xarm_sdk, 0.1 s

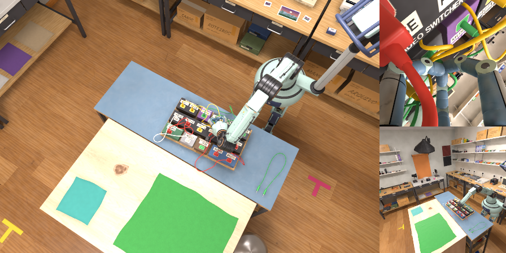R 409 -220 80, -63 -53 -57, -41 -40 82, 0, tips 0 -5 131, 8 4 136, -8 3 136. Base. Camera 1089 -24 1626, -34 -18 -92, -51 86 2
arm.set_servo_cartesian([409.3, -220.5, 80.0, 125.0, 1.9, -48.6])
arm.set_gripper_position(0)
arm.move_thumb(0.0, -5.0, 131.4)
arm.move_index(7.9, 3.7, 135.5)
arm.move_middle(-8.1, 3.2, 135.8)
base.move(0.0, 0.0, 0.0)

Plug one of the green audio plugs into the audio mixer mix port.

arm.set_servo_cartesian([410.4, -219.0, 84.0, 125.0, 1.9, -48.6])
arm.move_thumb(0.0, -10.0, 129.8)
arm.move_index(5.4, 3.2, 127.5)
arm.move_middle(-5.6, 3.2, 127.8)
base.move(0.0, -0.1, 0.0)
